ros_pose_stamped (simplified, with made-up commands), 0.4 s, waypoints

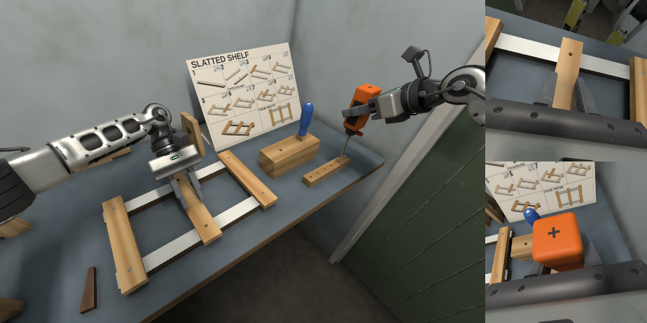R 584 -324 198, 70 40 -58, 50 -87 0, 42. L 427 97 60, -60 -37 -71, -53 85 0, 30. Base. Camera 123 -5 456, 74 -5 -68, -6 -100 0
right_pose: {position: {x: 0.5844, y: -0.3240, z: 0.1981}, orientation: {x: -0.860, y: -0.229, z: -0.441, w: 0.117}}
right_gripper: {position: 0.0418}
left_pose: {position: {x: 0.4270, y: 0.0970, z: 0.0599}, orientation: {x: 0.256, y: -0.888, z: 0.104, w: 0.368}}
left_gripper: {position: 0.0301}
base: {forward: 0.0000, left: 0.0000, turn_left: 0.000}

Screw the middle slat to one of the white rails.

right_pose: {position: {x: 0.5840, y: -0.3239, z: 0.1990}, orientation: {x: -0.860, y: -0.229, z: -0.441, w: 0.117}}
right_gripper: {position: 0.0014}
left_pose: {position: {x: 0.4269, y: 0.0970, z: 0.0717}, orientation: {x: 0.366, y: -0.843, z: 0.158, w: 0.361}}
left_gripper: {position: 0.0000}
base: {forward: -0.0002, left: 0.0000, turn_left: 0.000}
